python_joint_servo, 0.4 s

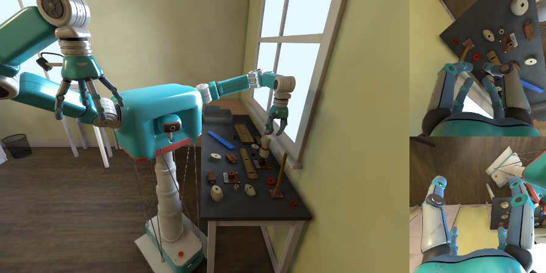R joints 145 89 -101 101 -47 115 134, 308 -357 599, 0 0 -100, 0 100 0, 126, tips 0 -73 123, 72 0 123, 0 72 123, -72 0 123. L joints 96 68 -79 89 -74 94 -79, 494 311 385, 0 1 -100, -51 -86 -1, 29, tips 0 21 123, 21 0 123, 0 -21 123, -21 0 123. Torso joints 522. Base. Camera 840 -462 754, -65 61 -45, 68 73 1
right.servo_j([2.525, 1.553, -1.756, 1.756, -0.828, 2.011, 2.343])
right.gripper.move(0.126)
right.move_thumb(0.000, -0.073, 0.123)
right.move_index(0.072, 0.000, 0.123)
right.move_middle(0.000, 0.072, 0.123)
right.move_ring(-0.072, 0.000, 0.123)
left.servo_j([1.678, 1.183, -1.387, 1.561, -1.285, 1.638, -1.376])
left.gripper.move(0.029)
left.move_thumb(0.000, 0.021, 0.123)
left.move_index(0.021, 0.000, 0.123)
left.move_middle(0.000, -0.021, 0.123)
left.move_ring(-0.021, 0.000, 0.123)
torso.move(0.522)
base.move(0.000, 0.000, 0.000)

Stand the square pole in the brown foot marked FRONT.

left.servo_j([1.555, 1.143, -1.406, 1.397, -1.364, 1.557, -1.689])
left.move_thumb(0.000, 0.022, 0.123)
base.move(0.000, 0.000, 0.001)
